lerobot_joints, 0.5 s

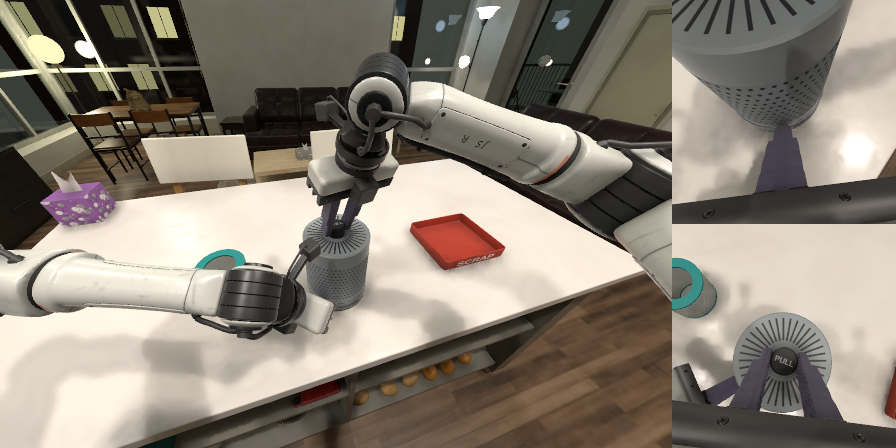R joints 95 24 -74 99 -99 94 50, 506 -40 195, 32 14 -94, 40 -92 0, 35. L joints 84 29 -98 124 -131 72 71, 432 4 33, 45 -28 -85, -53 -85 0, 0. Torso joints 373. Base. Head -5 38. Camera 154 -7 475, 79 -7 -61, -9 -100 0
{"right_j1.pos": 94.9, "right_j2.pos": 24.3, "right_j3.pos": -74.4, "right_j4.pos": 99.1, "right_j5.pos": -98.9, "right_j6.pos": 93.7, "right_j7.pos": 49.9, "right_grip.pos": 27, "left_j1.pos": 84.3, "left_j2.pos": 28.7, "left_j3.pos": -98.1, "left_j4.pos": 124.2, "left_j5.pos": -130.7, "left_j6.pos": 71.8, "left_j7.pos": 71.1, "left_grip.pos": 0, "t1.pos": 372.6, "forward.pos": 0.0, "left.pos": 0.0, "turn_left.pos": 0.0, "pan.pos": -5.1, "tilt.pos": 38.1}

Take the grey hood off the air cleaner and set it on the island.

{"right_j1.pos": 97.3, "right_j2.pos": 23.4, "right_j3.pos": -72.7, "right_j4.pos": 96.4, "right_j5.pos": -96.8, "right_j6.pos": 95.7, "right_j7.pos": 48.3, "right_grip.pos": 0, "left_j1.pos": 83.3, "left_j2.pos": 28.1, "left_j3.pos": -99.0, "left_j4.pos": 121.5, "left_j5.pos": -129.6, "left_j6.pos": 70.7, "left_j7.pos": 69.6, "left_grip.pos": 0, "t1.pos": 372.1, "forward.pos": -0.1, "left.pos": 0.0, "turn_left.pos": 0.0, "pan.pos": -5.1, "tilt.pos": 38.0}
